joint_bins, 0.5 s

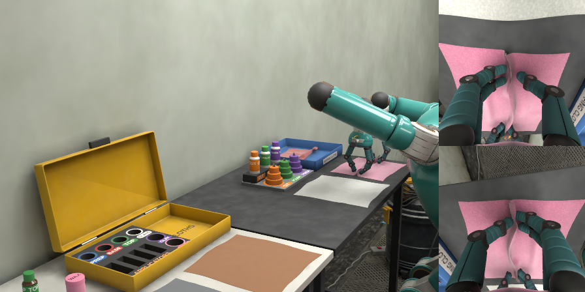R joints 104 65 -48 142 -78 102 104, 339 -138 17, 2 0 -100, -100 6 -2, 3, tips 0 -6 145, 12 11 146, -12 18 146. L joints 145 53 -92 130 -73 73 100, 350 33 18, 4 0 -100, 100 -6 4, 16, tips 0 17 145, 12 -16 147, -12 -16 146. Torso joints 304. Base. Camera -273 1893 597, 54 -81 -24, -83 -55 -3

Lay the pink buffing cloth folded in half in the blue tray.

128 128 128 128 128 128 128 11 128 128 128 128 128 128 128 128 128 128 128 128 127 128 128 127 18 128 127 129 128 130 127 128 129 129 128 128 128 128
